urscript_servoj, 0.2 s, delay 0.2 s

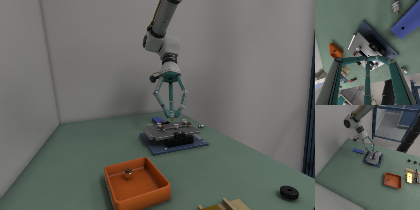R joints 92 10 128 78 -86 -83 84, 463 -437 953, 22 50 -84, -96 -3 -27, 10, tips 0 -13 198, 7 4 199, -11 7 199. Torso joints 536. Base. Camera 723 139 1111, -34 -92 -19, -93 35 -6
servoj([1.6134, 0.1820, 2.2303, 1.3582, -1.4964, -1.4455, 1.4716])
rq_move(240)
set_thumb([0.000, -0.013, 0.198])
set_index([0.007, 0.004, 0.199])
set_middle([-0.011, 0.007, 0.199])
set_torso([0.536])
set_base([0.000, 0.000, 0.0000])

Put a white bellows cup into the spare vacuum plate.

servoj([1.6034, 0.1798, 2.2352, 1.3510, -1.4890, -1.4402, 1.4748])
rq_move(255)
set_thumb([0.000, -0.011, 0.198])
set_index([0.007, 0.003, 0.199])
set_middle([-0.008, 0.004, 0.198])
